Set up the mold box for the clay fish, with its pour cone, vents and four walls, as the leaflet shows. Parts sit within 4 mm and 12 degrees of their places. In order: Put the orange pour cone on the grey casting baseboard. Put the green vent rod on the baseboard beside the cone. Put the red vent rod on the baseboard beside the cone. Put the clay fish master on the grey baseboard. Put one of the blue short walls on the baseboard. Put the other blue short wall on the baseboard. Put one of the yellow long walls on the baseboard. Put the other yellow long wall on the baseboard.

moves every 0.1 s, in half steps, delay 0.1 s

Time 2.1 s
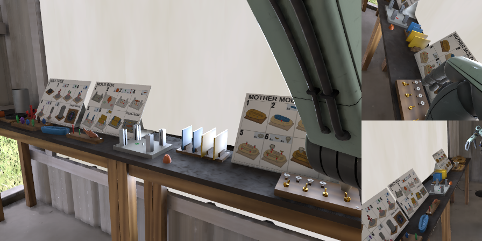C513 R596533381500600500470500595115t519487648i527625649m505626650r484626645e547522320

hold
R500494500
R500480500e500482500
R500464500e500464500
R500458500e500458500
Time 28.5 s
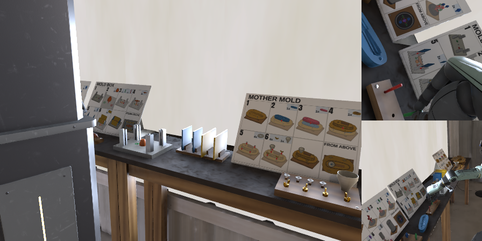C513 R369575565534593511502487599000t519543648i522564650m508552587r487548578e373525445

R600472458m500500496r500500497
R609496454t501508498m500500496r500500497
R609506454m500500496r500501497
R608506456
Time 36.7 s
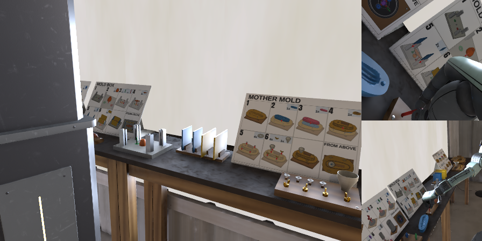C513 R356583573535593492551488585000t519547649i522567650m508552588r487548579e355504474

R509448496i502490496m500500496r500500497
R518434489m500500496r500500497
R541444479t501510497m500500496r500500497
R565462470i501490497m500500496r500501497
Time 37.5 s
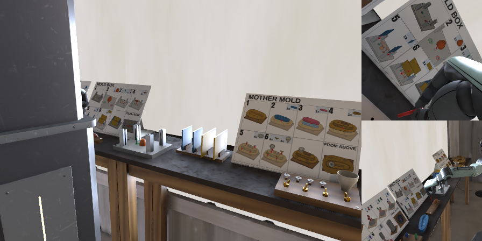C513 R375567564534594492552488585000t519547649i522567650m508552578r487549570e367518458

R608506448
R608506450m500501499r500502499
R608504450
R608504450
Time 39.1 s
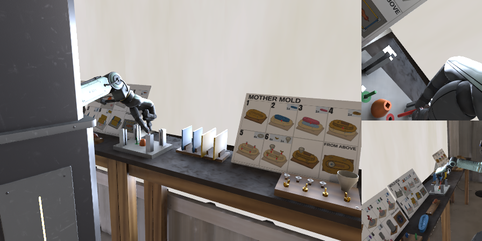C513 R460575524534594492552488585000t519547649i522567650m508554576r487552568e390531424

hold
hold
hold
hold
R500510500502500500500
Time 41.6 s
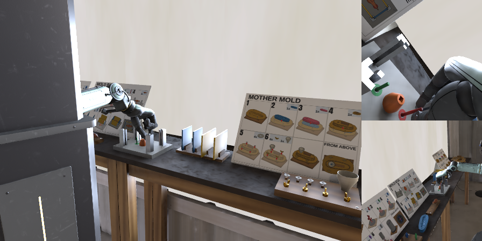C513 R461583524535594494551487585003t519541648i521573649m508554577r487551569e389531423

R500462502500500500500t500491500i499507500m499499508r500499506
R498446502m499500506r500498505
R489444504498486502500m500500506r500498504
R474452509495466503500
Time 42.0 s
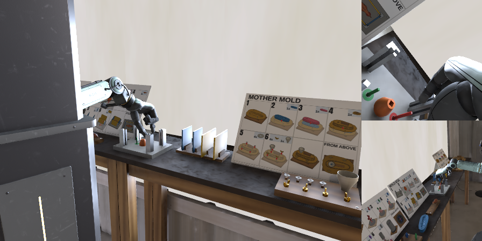C513 R461575524535594494551486585020t519529648i520584650m508552586r487549578e389531423

R461470513493452505500m500500502
R454490517493444507500
R449502521493438507500
R449506521491436504500
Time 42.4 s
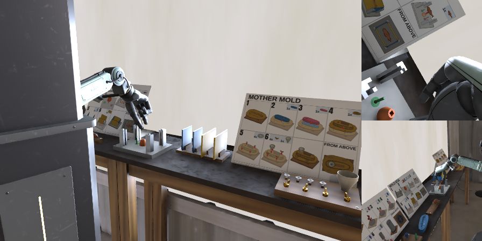C513 R453568527533594501521492598021t519528648i520584650m508552589r487548579e390531423

R449506521491436504500
R449506521491436504500
R447506520489436502500
R447504522489436502500
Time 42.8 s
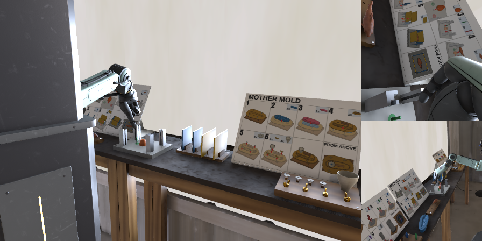C513 R441570532528595509472499596021t519528648i520584650m508552589r487548579e393530427

R447506522490436500500
R447506520490436500500
R447506520490436498500
R449506523491436496500
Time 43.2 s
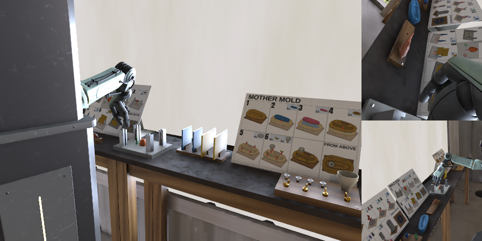C513 R429571537524596515430506571021t519528648i520584650m508552589r487548579e398527437

R447506522491436496500
R447506522493436495500
R447506520493436495500
R447504520493438493500
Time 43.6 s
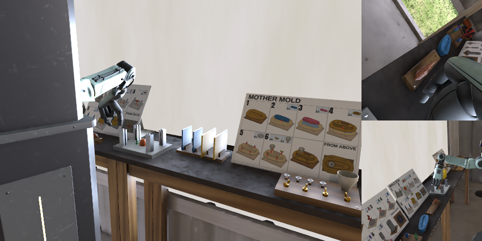C513 R417572542520596520405513529021t519528648i520584650m508552589r487548579e401522449

R447504520496438491500
R447504520498438491500
R447504520498438491500
R448504518498438491500
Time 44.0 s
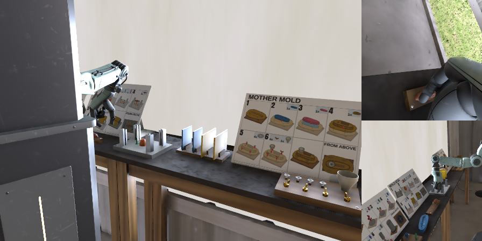C513 R405573547515596525404520481021t519528648i520584650m508552589r487548579e399516461

R449504521500438492500
R449504521502438492500
R451504519504442493500
R458504516504448493500
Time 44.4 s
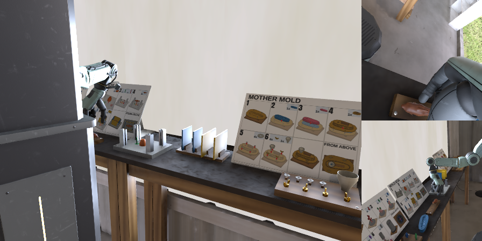C513 R394574551508595531426526438021t519528648i520584650m508552589r487548579e393509472

R467510512503460494500
R480522508503476496500
R489524504500488498500
R498512502
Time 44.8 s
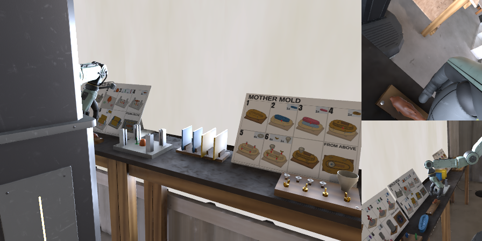C513 R386577555502594535449531420021t519528648i520584650m508552589r487548579e388506477

hold
hold
hold
hold
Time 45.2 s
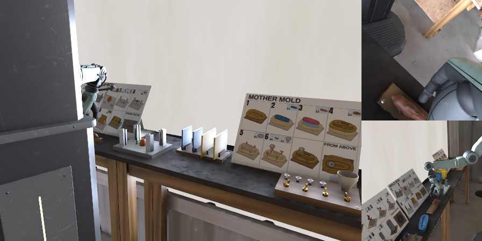C513 R386579555501594535451531419021t519528648i520584650m508552589r487548579e388505478

R498516500502500500500
R498532500
R500536500
R500532502
R500526500
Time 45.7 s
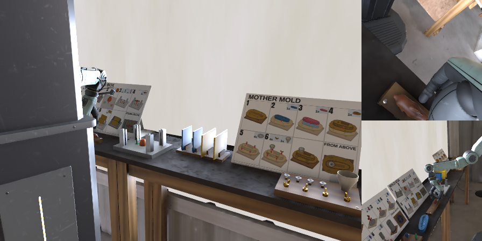C513 R385584555501594535451531419021t519528648i520584650m508552589r487548579e388505478

R500518498
hold
hold
R502506500t500501500
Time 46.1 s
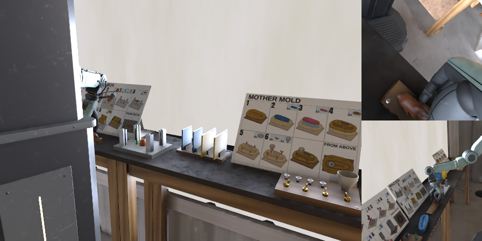C513 R385588555501594535451531419020t519528648i520584649m508552589r487548579e388504479

Rt500504500i500497500
R502506500t501508501i501494501
Rt500510501i501491501
Rt500503500
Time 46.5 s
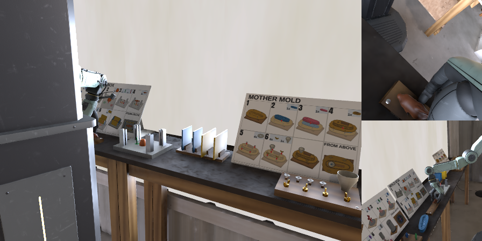C513 R385588555501594535451531419015t519532649i520581650m508552589r487548579e388504479

Rt500504498i500497499
R502506502t501508497i501494497m500500497r500500497
Rt501512497i501491497m500500496r500500496
hold
